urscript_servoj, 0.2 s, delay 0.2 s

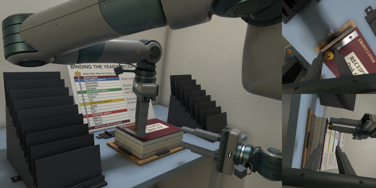R joints -29 16 -49 122 -100 -28 -2, 335 25 94, 93 37 -1, 1 0 100, 40. L joints 67 38 -89 129 -112 91 160, 430 137 96, 0 -1 -100, 93 -36 0, 35. Torso joints 744. Base. Camera -177 580 383, 80 -57 -21, -56 -82 10
servoj([-0.5124, 0.2804, -0.8612, 2.1234, -1.7516, -0.4891, -0.0357]) # right
rq_move(175) # right
servoj([1.1756, 0.6565, -1.5555, 2.2458, -1.9584, 1.5844, 2.7840]) # left
rq_move(186) # left
set_torso([0.744])
set_base([0.000, 0.000, 0.0000])

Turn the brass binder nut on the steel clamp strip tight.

servoj([1.1764, 0.6577, -1.5559, 2.2457, -1.9565, 1.5826, 2.7745]) # left
rq_move(255) # left
set_base([0.000, 0.000, 0.0002])
